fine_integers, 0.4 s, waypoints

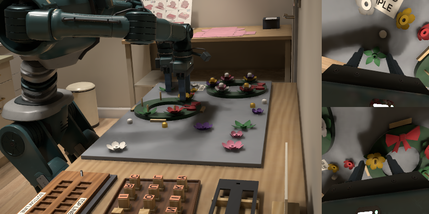R 401 141 49, 0 1 -100, -2 -100 -1, 64. L 302 314 29, 0 0 -100, 17 -98 0, 66. Base. Camera 702 -1291 453, -25 92 -29, 97 24 -7
40069,14144,4854,-31358,382,16,6364,30216,31358,2870,31284,2749,-50,6640,0,0,0

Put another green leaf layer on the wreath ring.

40918,12810,7354,-31376,558,-8,6364,30184,31368,2900,31270,2913,-19,6621,-45,-13,1
